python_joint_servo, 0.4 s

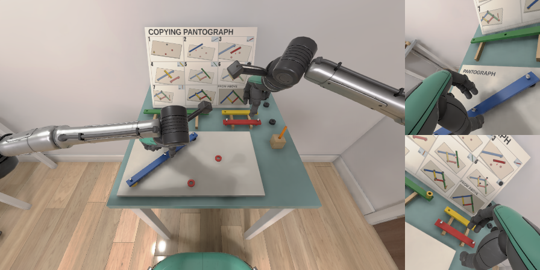R joints 79 50 -68 113 48 -80 59, 553 -149 137, 1 1 -100, 100 0 1, 44, tips 15 17 124, 24 75 125, 6 77 125, -10 41 67, -21 39 59. L joints 79 37 -87 120 40 -111 122, 449 113 55, 1 -1 -100, -71 -71 0, 37, tips 15 -21 124, 24 -73 125, 7 -73 125, -10 -40 63, -21 -37 59. Torso joints 209. Base. Head 0 40. Camera 156 0 473, 64 0 -77, 0 -100 0
right.servo_j([1.371, 0.879, -1.189, 1.970, 0.838, -1.395, 1.035])
right.gripper.move(0.044)
right.move_thumb(0.015, 0.017, 0.124)
right.move_index(0.024, 0.075, 0.125)
right.move_middle(0.006, 0.077, 0.125)
right.move_ring(-0.010, 0.041, 0.067)
right.move_little(-0.021, 0.039, 0.059)
left.servo_j([1.386, 0.646, -1.518, 2.098, 0.704, -1.943, 2.128])
left.gripper.move(0.037)
left.move_thumb(0.015, -0.021, 0.124)
left.move_index(0.024, -0.073, 0.125)
left.move_middle(0.007, -0.073, 0.125)
left.move_ring(-0.010, -0.040, 0.063)
left.move_little(-0.021, -0.037, 0.059)
torso.move(0.209)
base.move(0.000, 0.000, 0.000)
head.move(0.001, 0.705)

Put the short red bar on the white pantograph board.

right.servo_j([1.310, 0.823, -1.231, 1.834, 0.760, -1.284, 1.006])
right.gripper.move(0.032)
right.move_thumb(0.016, 0.028, 0.123)
right.move_index(0.023, 0.069, 0.125)
right.move_middle(0.006, 0.070, 0.124)
right.move_ring(-0.010, 0.041, 0.065)
right.move_little(-0.021, 0.039, 0.058)
left.servo_j([1.468, 0.717, -1.513, 1.866, 0.698, -1.503, 1.581])
left.gripper.move(0.050)
left.move_thumb(0.014, -0.014, 0.125)
left.move_index(0.024, -0.080, 0.126)
left.move_middle(0.006, -0.079, 0.126)
left.move_ring(-0.010, -0.040, 0.065)
left.move_little(-0.021, -0.038, 0.059)
